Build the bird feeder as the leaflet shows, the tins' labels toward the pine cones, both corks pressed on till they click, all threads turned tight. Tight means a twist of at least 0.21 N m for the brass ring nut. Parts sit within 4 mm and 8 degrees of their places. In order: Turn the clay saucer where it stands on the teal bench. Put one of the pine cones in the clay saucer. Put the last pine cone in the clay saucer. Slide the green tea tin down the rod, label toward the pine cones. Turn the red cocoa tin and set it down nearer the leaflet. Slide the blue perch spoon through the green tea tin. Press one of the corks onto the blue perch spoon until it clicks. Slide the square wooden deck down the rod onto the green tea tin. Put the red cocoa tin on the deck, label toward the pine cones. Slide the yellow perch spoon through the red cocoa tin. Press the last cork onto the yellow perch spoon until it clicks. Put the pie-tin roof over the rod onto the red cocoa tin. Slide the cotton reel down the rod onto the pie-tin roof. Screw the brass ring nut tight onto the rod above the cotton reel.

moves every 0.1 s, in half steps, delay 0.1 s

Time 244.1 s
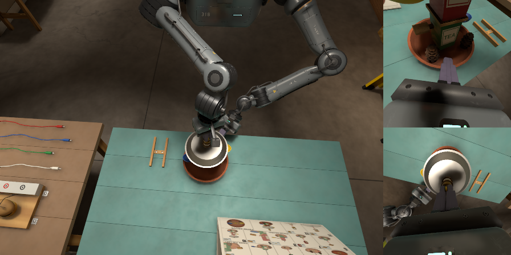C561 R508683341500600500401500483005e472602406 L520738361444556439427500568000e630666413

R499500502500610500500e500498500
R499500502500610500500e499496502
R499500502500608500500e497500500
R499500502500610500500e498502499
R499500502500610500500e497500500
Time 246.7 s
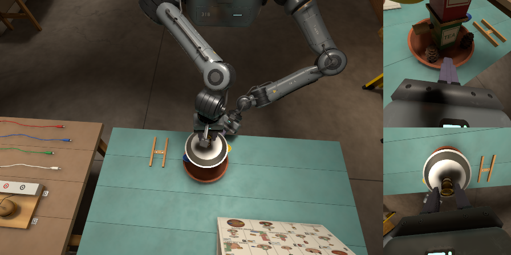C561 R508683342500600500402500479037e473597408 L520738361444556439427500568000e630665413

R502502501500404500500e501504498
R500500503500482500500
R499500502500566500500
R497500500500602500500
R500502500500608500500e498518493
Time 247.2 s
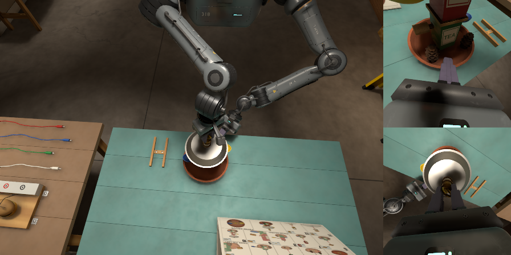C561 R508683342500600500407500464007e472601407 L520738361444556439427500568000e630666413

R500502500500610500500e500508497
R500502500500610500500e500502500
R500502500500610500500e499500502
R499502502500610500500e498502499
R499502502500610500500e497500500
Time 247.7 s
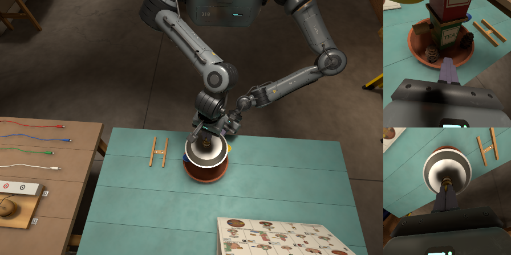C561 R508683342500600500421500562005e472602406 L520738361444556439427500568000e630666413

R497502500500610500500e497500500
R497502500500610500500e497500500
R497502500500602500500
R498502503500564500500e496504499
R498502503500526500500
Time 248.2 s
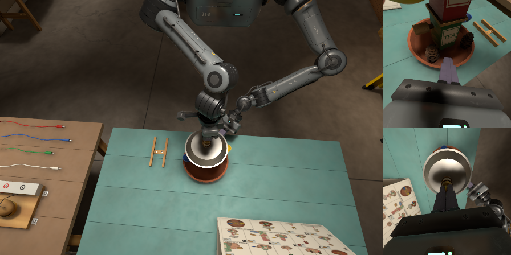C561 R509684341500600500504500600005e472602406 L520738361443556439427500568000e630666413

hold
hold
R498502503500504500532
hold
hold
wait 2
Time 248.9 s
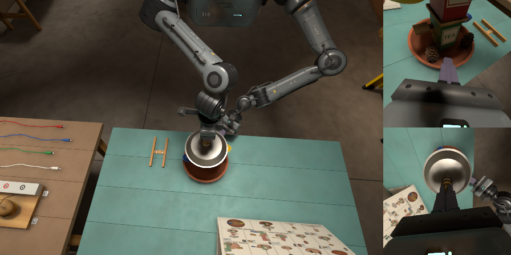C561 R508684341500600500509500600017e471602406 L520738361443556439427500568000e630666412

hold
hold
hold
R499496502 L504516505
R500474503e504476508 L506496509
R498452509501500498514e499458514 L511474516504500498510
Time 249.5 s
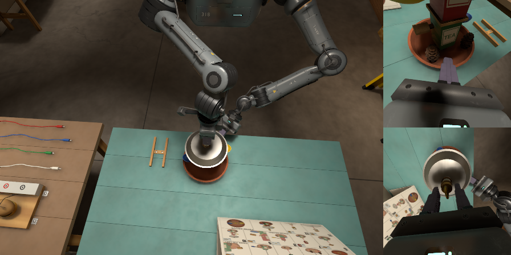C561 R508683342500600500510500599037e472600407 L521738362444556440427500568000e631665413

R491448536e463448520 L524446525503500500508
R481452563500500500532e430438528 L538440543501500498520
R475464588e411440534 L543450559
R472476601500500500528e407454536 L543466569500500500531
R471480600e418456541 L541476570
